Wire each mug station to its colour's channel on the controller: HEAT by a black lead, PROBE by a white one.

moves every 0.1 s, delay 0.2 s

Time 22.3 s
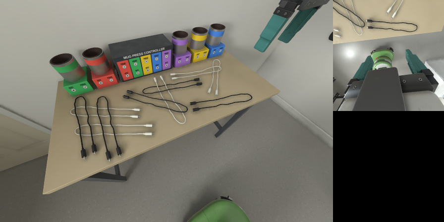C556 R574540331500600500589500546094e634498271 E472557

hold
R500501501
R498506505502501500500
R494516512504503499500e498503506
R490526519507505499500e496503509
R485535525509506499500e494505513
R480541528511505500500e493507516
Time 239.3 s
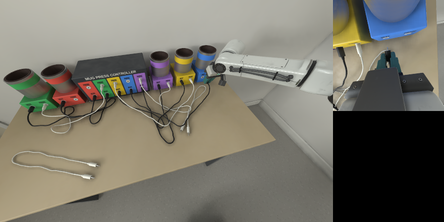C554 R562614387490593536597501524016e607541291 E486554

hold
hold
hold
hold
R499499500
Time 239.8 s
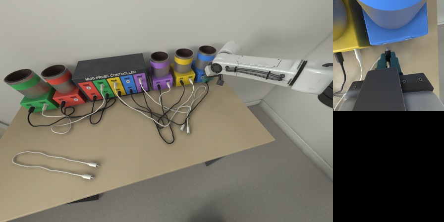C554 R561615388491593537597500524016e605542292 E486554

hold
R499499500
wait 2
R499500502
R498500505
R498500506
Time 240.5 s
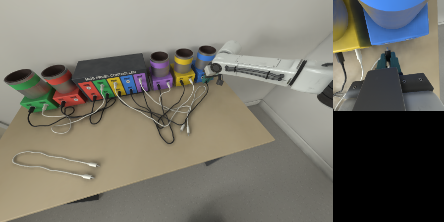C554 R561615389491593536597500524016e605542293 E486554

R499499505
R499499505
R499500506
R498500506
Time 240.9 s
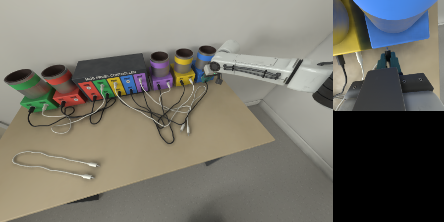C554 R560615391491593536597500524016e603542294 E486554

R498499507
R497499509
R497500510
R497500510
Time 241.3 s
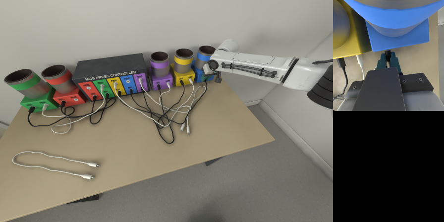C554 R560615393491593535597500524016e600543296 E486554

R497499511
R496499512
hold
hold
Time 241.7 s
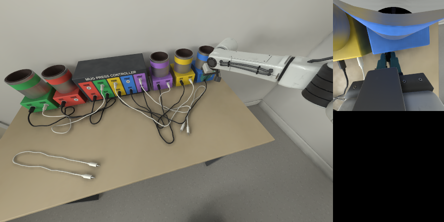C554 R560615394491594533597500524016e598543297 E486554

R497499511
R498499508
R498499505
R498499505
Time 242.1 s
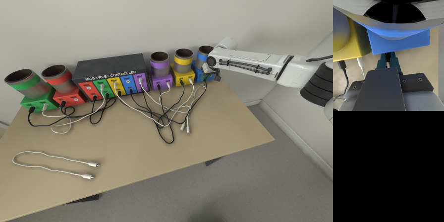C554 R560615394491594533597500524016e598542297 E486554

hold
hold
R498499502
R499499500503500500511
R499499499
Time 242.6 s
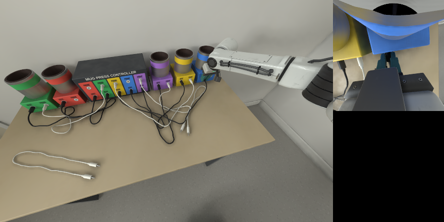C554 R560615394491594534597500524016e599543296 E486554

hold
hold
R501498499e502496500
R502490493e510489495
